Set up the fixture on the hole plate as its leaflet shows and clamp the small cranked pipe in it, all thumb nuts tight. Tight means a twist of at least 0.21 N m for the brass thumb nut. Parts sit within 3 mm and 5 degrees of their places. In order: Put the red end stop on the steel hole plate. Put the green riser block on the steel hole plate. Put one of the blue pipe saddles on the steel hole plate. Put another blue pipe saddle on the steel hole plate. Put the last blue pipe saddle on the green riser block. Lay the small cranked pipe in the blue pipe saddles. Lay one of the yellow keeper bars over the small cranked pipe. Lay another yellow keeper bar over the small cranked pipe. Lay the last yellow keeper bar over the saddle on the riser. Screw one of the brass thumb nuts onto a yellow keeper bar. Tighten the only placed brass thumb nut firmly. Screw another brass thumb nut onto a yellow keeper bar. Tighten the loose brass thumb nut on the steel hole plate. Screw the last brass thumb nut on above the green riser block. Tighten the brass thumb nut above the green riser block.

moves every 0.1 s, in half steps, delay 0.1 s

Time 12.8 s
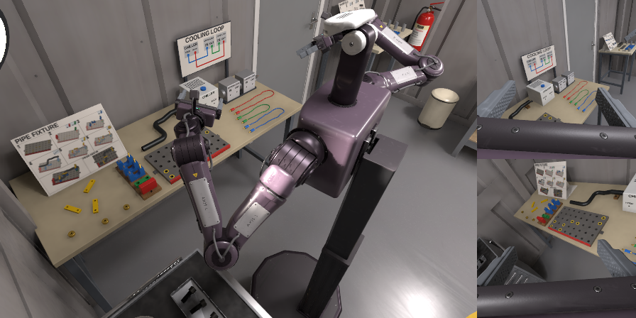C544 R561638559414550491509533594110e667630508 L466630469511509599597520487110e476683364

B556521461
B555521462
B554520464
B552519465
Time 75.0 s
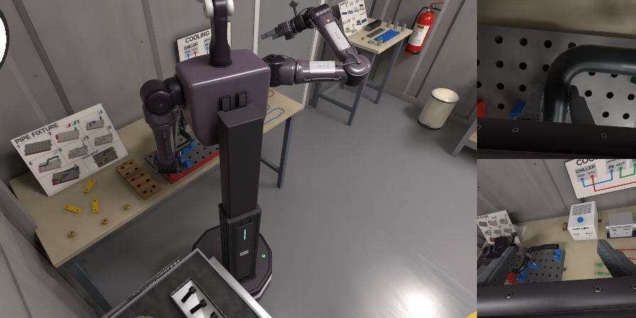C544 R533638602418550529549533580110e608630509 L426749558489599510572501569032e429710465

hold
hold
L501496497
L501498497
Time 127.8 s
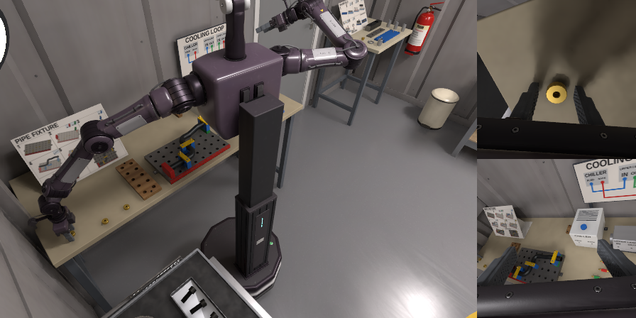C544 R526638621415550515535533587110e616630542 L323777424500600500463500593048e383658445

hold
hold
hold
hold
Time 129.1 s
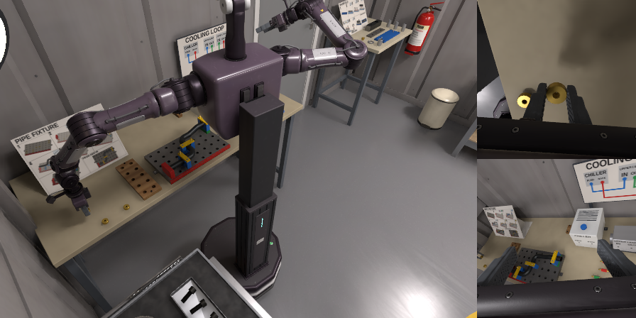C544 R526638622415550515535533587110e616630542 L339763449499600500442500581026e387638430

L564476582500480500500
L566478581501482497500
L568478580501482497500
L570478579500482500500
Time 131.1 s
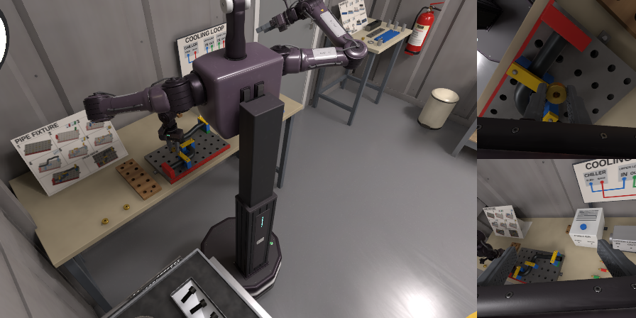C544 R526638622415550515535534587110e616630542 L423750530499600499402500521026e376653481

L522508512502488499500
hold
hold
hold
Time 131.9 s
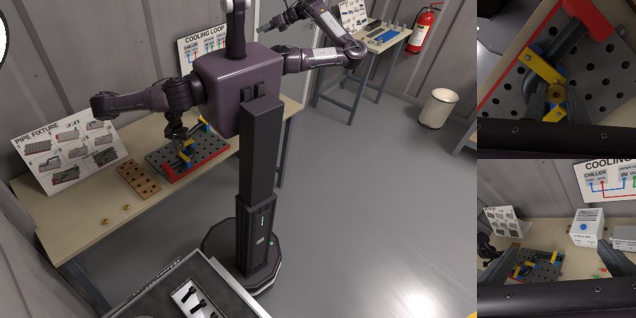C544 R526638622415550515535534587110e616630542 L426751532500600500401500516026e377655483

hold
hold
hold
hold
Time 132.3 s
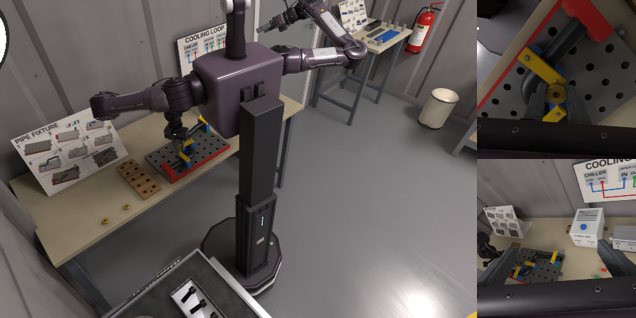C544 R526638622415550515535533587110e616630542 L426752531500600500401500516026e377655483

L498504497
L498508497
L500512496
L501514497
L501514497
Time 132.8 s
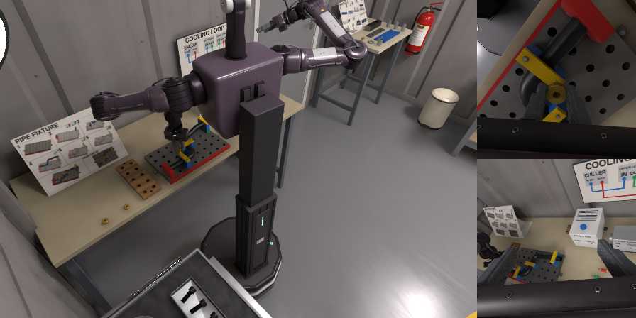C544 R526638622415550515535534587110e616630542 L426754531500600500401500516026e377656483

L501512497
L499510498
L499508498
hold
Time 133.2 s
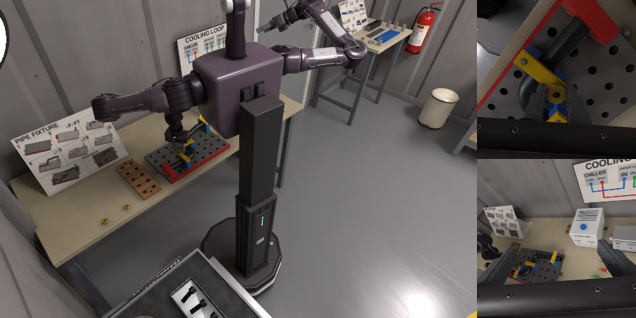C544 R526638622415550515535533587110e616630542 L426757531500600500401500516026e378657483

hold
L499500498500546500500
L501500497500592500500e497484514
L501500497500606500500
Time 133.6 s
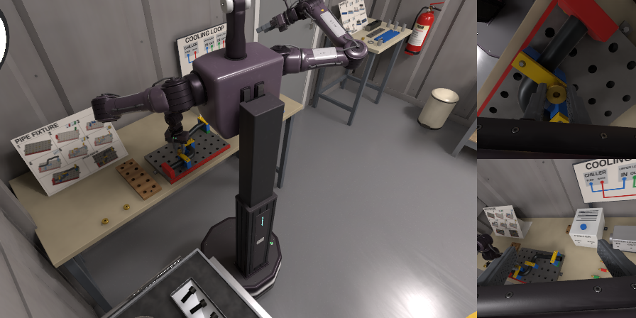C544 R526638622415550515535533587110e616630542 L426757531500600500405500530026e378657484

L501500497500608500500
L501500497500608500500e498482515
L500500496500608500500
L500500496500608500500
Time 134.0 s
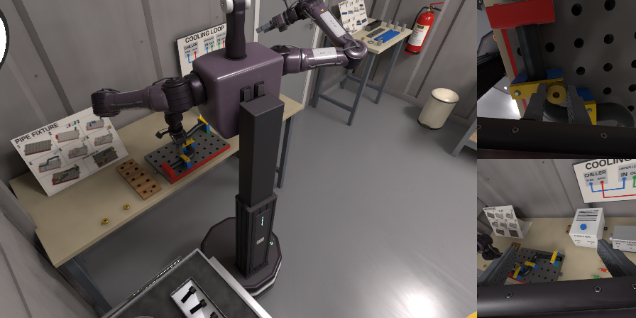C544 R526638622415550515535534587110e616630542 L426757531500600500458500591026e377653487

L500500496500608500500e499480517
L501500497500608500500
L501500497500608500500
L501500497500608500500e500480519
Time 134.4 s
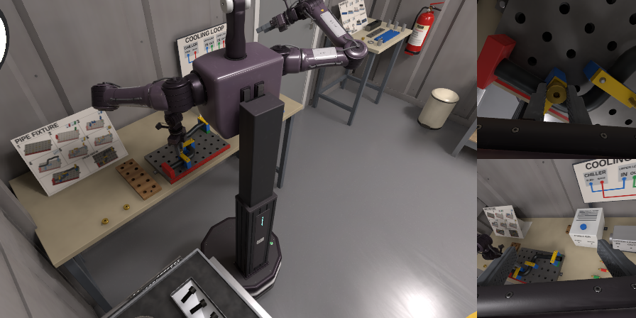C544 R526638622415550515535533587110e616630542 L426757531500600500548500588026e377648491

L500500496500608500500
L500500496500608500500
L500500496500608500500e500496504
L498500497500608500500e500506496
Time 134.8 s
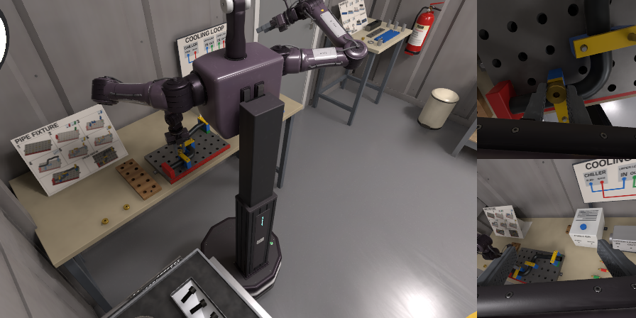C544 R526638622415550515535534587110e616630542 L426757531500600500594500533026e377644494

L498500497502608499500
L498500497502608499500e503496505
L498502497501608502500e500504500
L499502498501608502500
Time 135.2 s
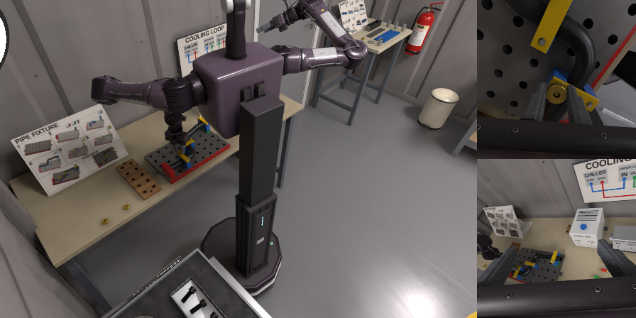C544 R526638622415550515535533587110e616630542 L426757531501600500582500443026e377645493

L499502498500608500500e500504500
L498502497500608500500
L498502497500600500510
L498502497500562500500
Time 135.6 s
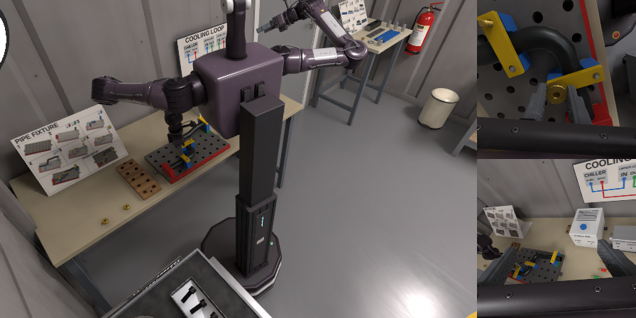C544 R526638622415550515535534587110e616630542 L426757531501600500524500403026e377644494

hold
hold
hold
L499500498
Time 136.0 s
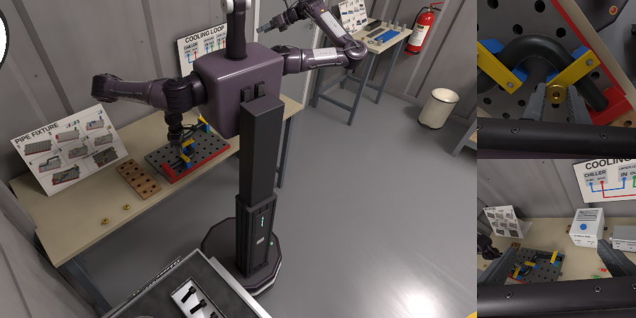C544 R526638622415550515535534587110e616630542 L426757531501600500496500400036e377643495

L502498499500492500500
L502498499501454502500
L501498497500412500500
L500500496500396500500
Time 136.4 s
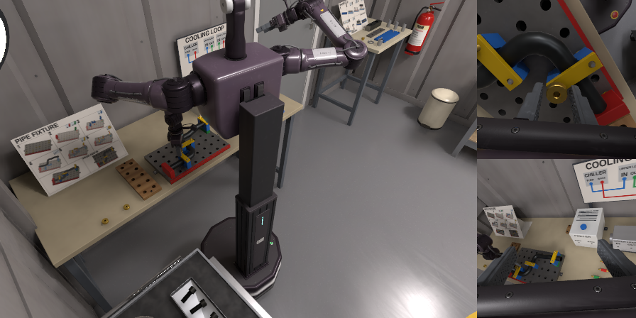C544 R526638622415550515535533587110e616630542 L426757531500600500512500401036e377644495

L498500497500392500500
L499500498500392500500e500516488
L499500498500392500500
L499498498500392500500
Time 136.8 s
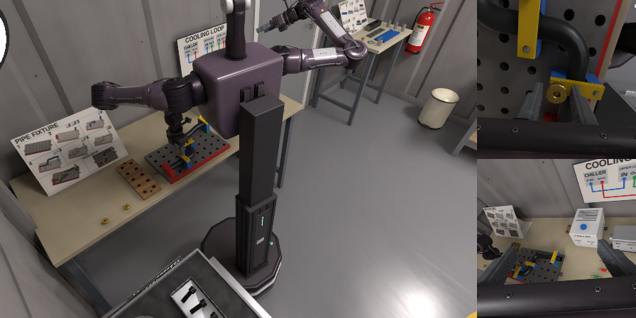C544 R526638622415550515535533587110e616630542 L426757531500600500587500450036e377650490

L499498498500392500500
L498500497501392502500
L501500497501392502500
L501500497500394500500e502514492
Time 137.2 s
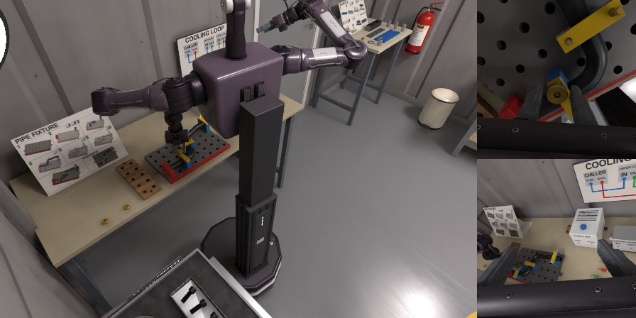C544 R526638622415550515535534587110e616630542 L426757531500600500595500531036e377654486

L499500498500392500500
L499498498500392500500
L501498497500392500500
L500500496500392500500e502512492
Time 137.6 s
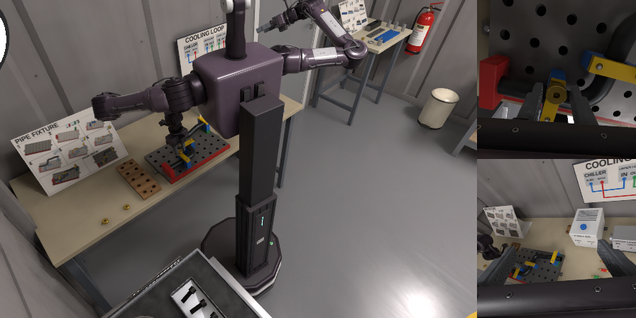C544 R526638622415550515535534587110e616630542 L426757531500600500541500591036e378658483

L500500496500392500500
L501498497500394500500
L501500497500394500500
L499500498500392500500e503510493
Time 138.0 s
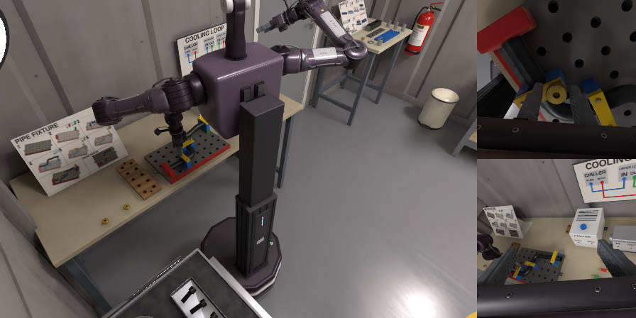C544 R526638622415550515535533587110e616630542 L426757531500600500461500592036e379661481

L499500498500392500500
L501500497500392500500
L499498498500392500500
L498498497500394500500
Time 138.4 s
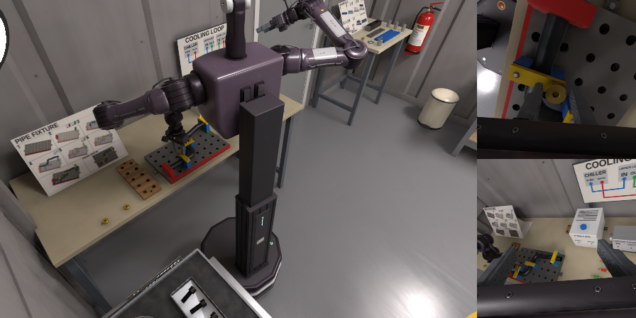C544 R526638622415550515535534587110e616630542 L426757531500600499405500532036e380664479

L501500497500392500500e501508494
L501500497500392500500
L501498497500400500500
L499498498500438500500
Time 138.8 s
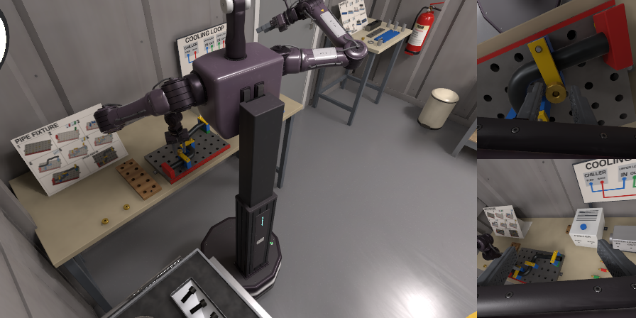C544 R526638622415550515535533587110e616630542 L426757531500600500408500461036e380666478

L501500497500480500500
hold
L501500497500500500464
hold
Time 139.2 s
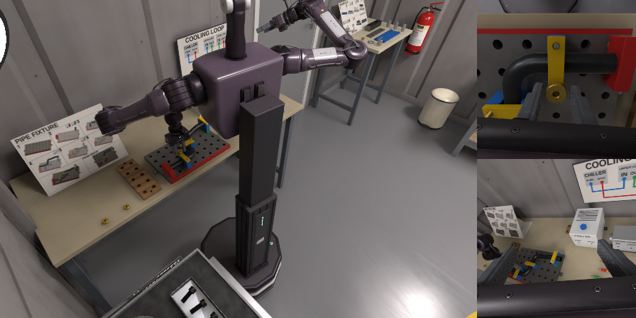C544 R526638622415550515535534587110e616630542 L426757531500600499422500437036e381667477

hold
L498498497
hold
hold
hold
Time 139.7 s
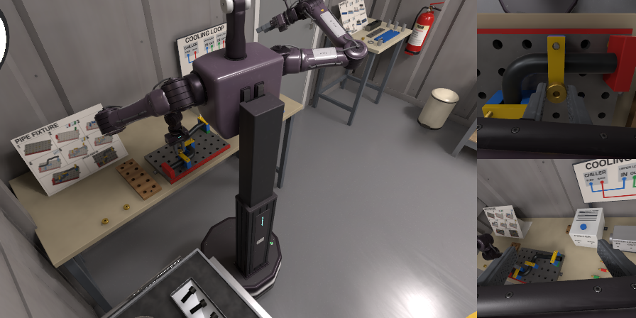C544 R526638622415550515535534587110e616630542 L426757531500600499422500437027e381667477

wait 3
L500498496
hold
hold
L500498496500548500500
L500500496500594500500
L500500496500606500500e493484512
L500498496500608500500
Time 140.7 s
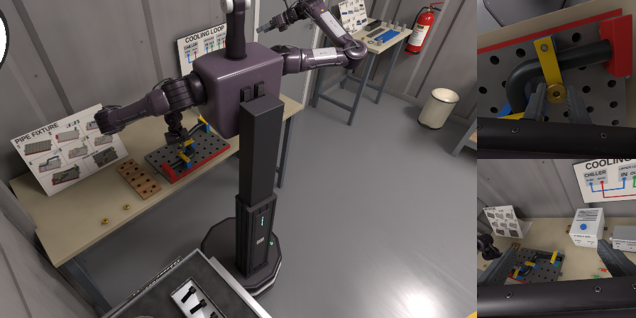C544 R526638622415550515535534587110e616630542 L426757531500600500402500478027e380665478

L500498496500608500500
L501500497500608500500
L501500497501608502500e495484515
L501500497500608500500
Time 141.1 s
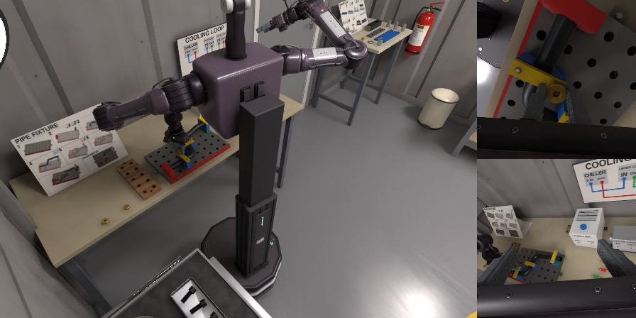C544 R526638622415550515535533587110e616630542 L426757531500600500418500558027e379662480

L500500496500606500500
L500500496500606500500
L500500496500608500500
L500500496500610500500e495480515
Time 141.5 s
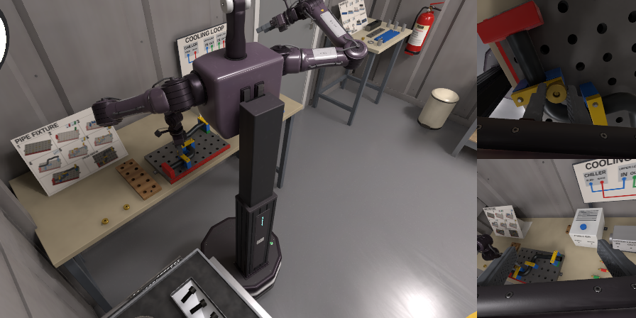C544 R526638622415550515535534587110e616630542 L426757531500600500487500599027e378659481

L498500497500608500500
L498500497500608500500
L498500497498608501500
L500500496498608501500
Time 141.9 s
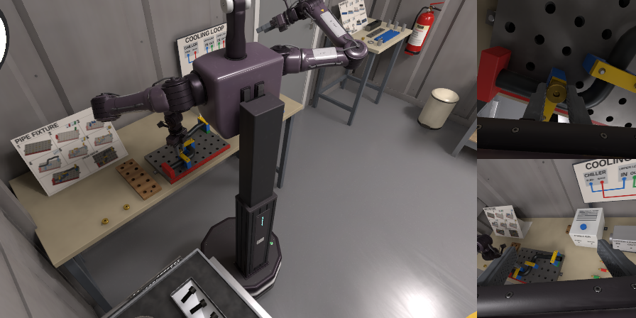C544 R526638622415550515535534587110e616630542 L426757531500600501557499582027e377656483

L498500497500608500500e499482517
L498500497500608500500
L500500496500606500500
L500500496500608500500
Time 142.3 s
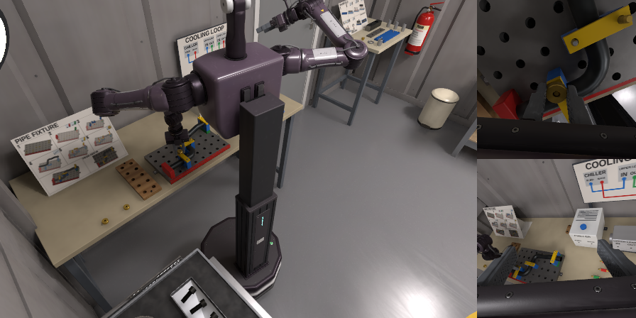C544 R526638622415550515535533587110e616630542 L426757531500600500599500513027e377652486

L501500497500608500500e500478522
L501500497500608500500
L501500497500608500500
L500500496500608500500
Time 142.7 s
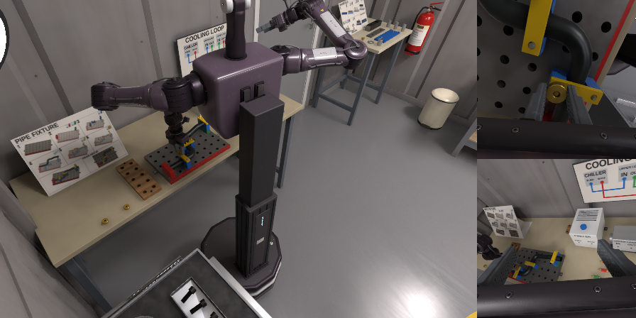C544 R526638622415550515535533587110e616630542 L426757531500600500569500428027e377647491

L500500496500608500500
L500500496500600500510
L500500496500562500500e502486515
hold
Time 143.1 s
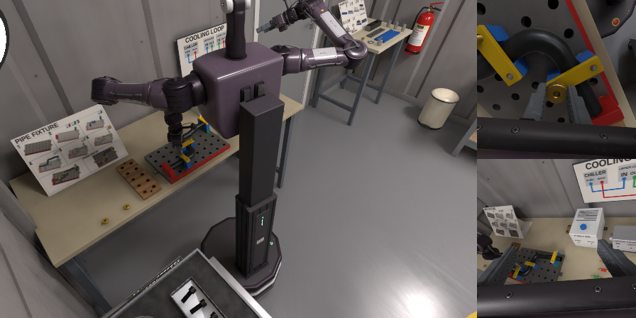C544 R526638622415550515535534587110e616630542 L426757531500600500500500400027e377644494

hold
L499498498501492502500
L500498500501454502500
L502500499500412500500
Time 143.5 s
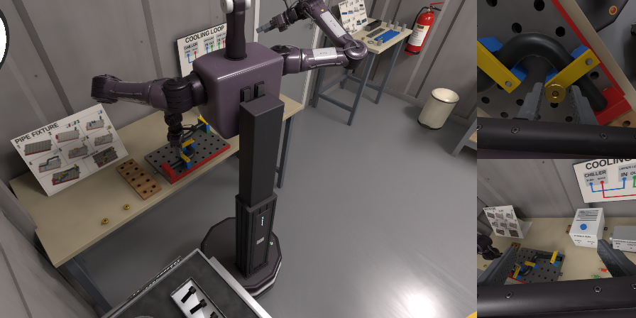C544 R526638622415550515535533587110e616630542 L426757531500600500504500400037e377644494

L499500498500396500500
L499498498502392499500e499516484
L498498497502392499500
L501500497500392500500
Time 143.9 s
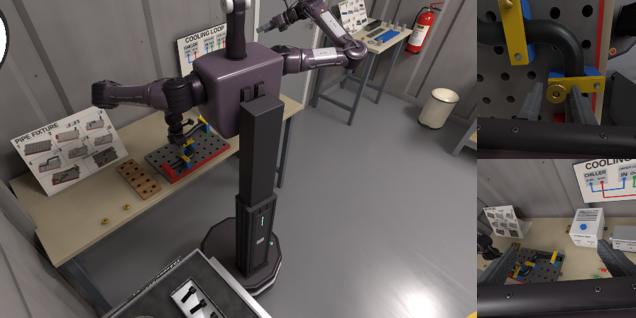C544 R526638622415550515535533587110e616630542 L426757531500600500574500433037e377649490

L501500497500392500500
L499500498500392500500
L498500497500392500500
L499500498500394500500e502512492
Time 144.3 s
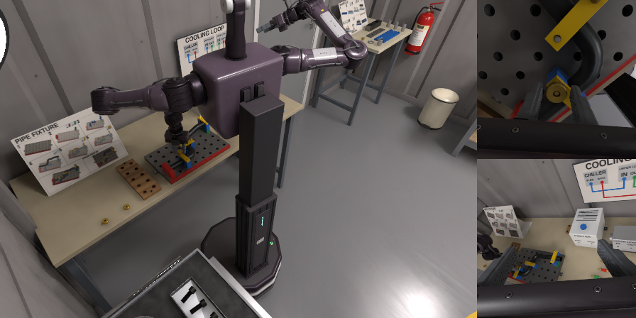C544 R526638622415550515535534587110e616630542 L426757531500600500599500510037e377654486

L499500498500394500500
L501500497500392500500
L500498496500392500500
L501498497500392500500
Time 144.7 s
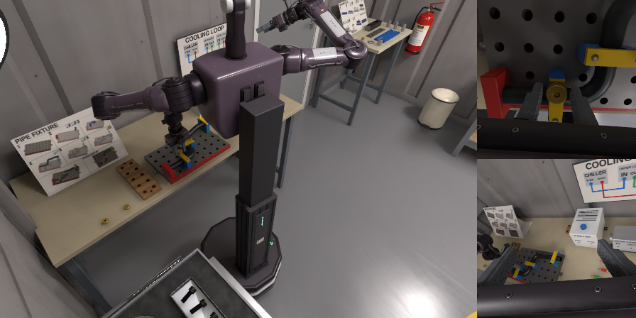C544 R526638622415550515535534587110e616630542 L426757531500600500559500581037e378657483

L501500497500392500500e504514495
L499500498500392500500
L499498498500394500500
L500500496500392500500
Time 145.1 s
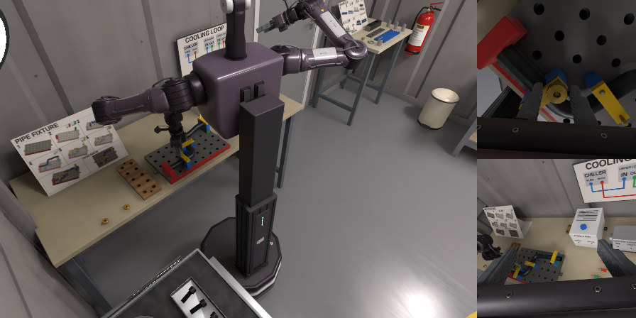C544 R526638622415550515535533587110e616630542 L426757531500600500490500600037e378659482

L500500496500392500500e504510495
L499500498500392500500
L500498500500392500500
L501498497500392500500
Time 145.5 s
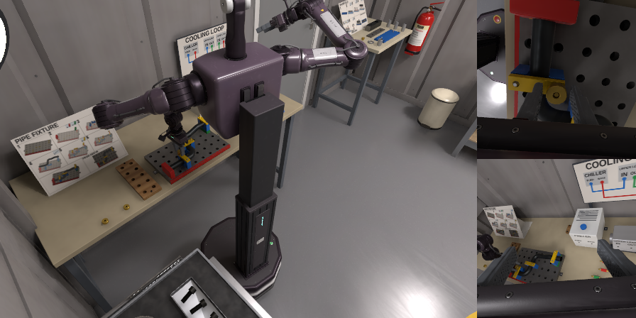C544 R526638622415550515535533587110e616630542 L426757531500600500420500560037e379662479

L500500496500392500500
L501500497500394500500e502508496
L501500497500392500500
L499500498500400500500
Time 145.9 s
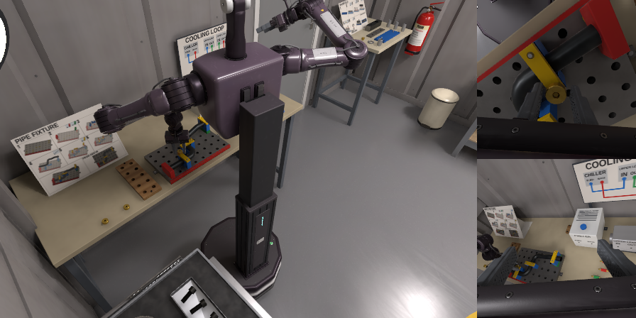C544 R526638622415550515535533587110e616630542 L426757531500600500404500471037e380666477

L499500498500440500500
L501498497500480500500
L501498497
L500500496502500499463
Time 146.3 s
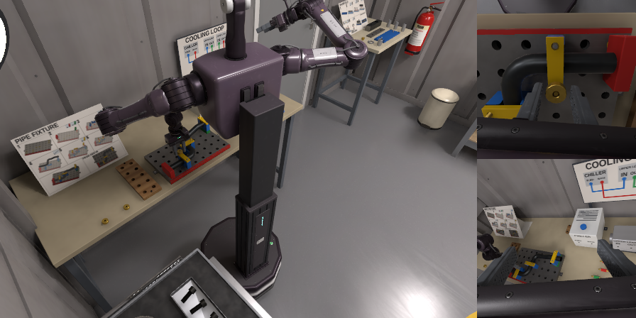C544 R526638622415550515535533587110e616630542 L426757531500600499422499437037e381667477

hold
hold
hold
L499500498
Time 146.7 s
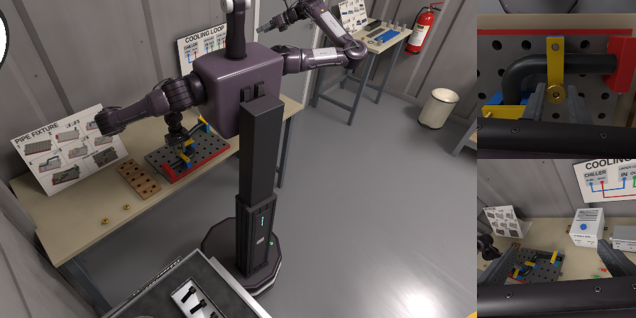C544 R526638622415550515535533587110e616630542 L426757531500600500422500437027e381667476

hold
hold
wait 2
L499500498500546500500
L499500498500592500500
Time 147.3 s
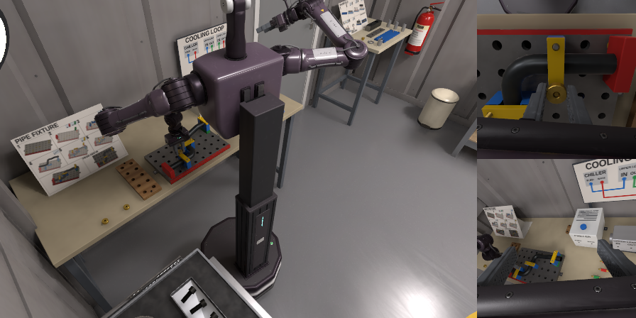C544 R526638622415550515535533587110e616630542 L426757531500600500414500449027e381667476

L499500498500606500500e494484513
L499500498500608500500
L501500497500608500500
L501500497500608500500
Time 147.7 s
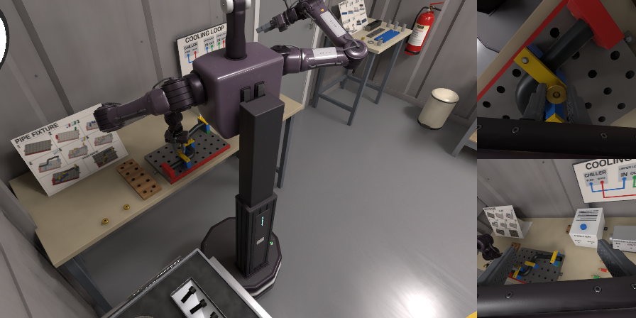C544 R526638622415550515535534587110e616630542 L426757531500600500404500529027e380664479

L501500497500608500500e493484512
L501500497500608500500
L501500497499608498500
L500500496499608498500
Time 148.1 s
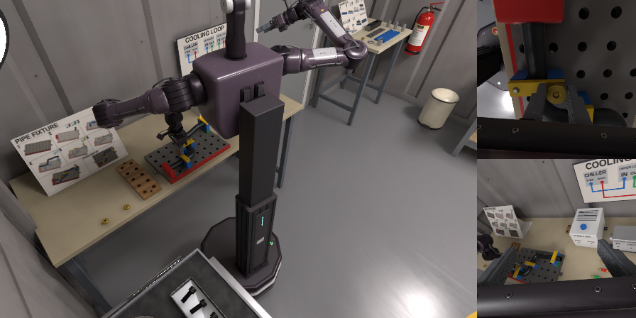C544 R526638622415550515535533587110e616630542 L426757531500600500457500590027e379661481

L500500496500608500500
L500500496500608500500e495480515
L500500496500610500500
L500500496500608500500
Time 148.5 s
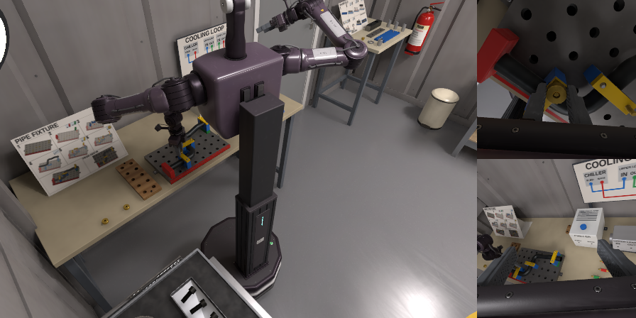C544 R526638622415550515535534587110e616630542 L426757531500600500539500592027e378657483

L500500496500608500500
L500500496501608502500
L500500496501606502500e499480520
L500500496498608501500
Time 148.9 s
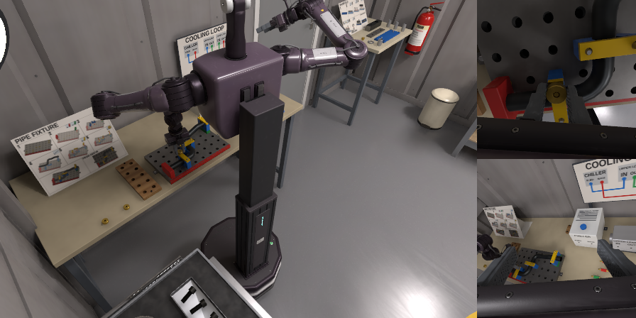C544 R526638622415550515535534587110e616630542 L426757531500600501590500543027e377655484

L500500496498608501500
L500500496500608500500
L500500496500608500500
L500500496501608502500
